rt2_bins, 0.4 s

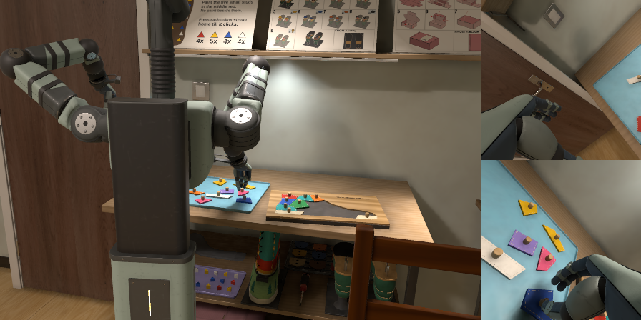R 431 -192 843, 0 0 -100, 93 -36 0, 22, tips 12 21 104, 20 56 106, 6 56 105, -9 34 55. L 440 300 1116, 0 0 -100, -100 0 0, 81, tips 13 10 103, 18 -89 104, 3 -89 105, -11 -90 102. Base. Camera -1097 -281 1364, 96 6 -26, 6 -100 2

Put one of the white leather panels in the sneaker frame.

0 146 180 126 129 129 216 185 128 128 128 128 128 128 128 128 128 128 128 128 128 128 128 128 128 128 0 128 128 128 128 128 128 128 128 128 128 128 128 128 128 128
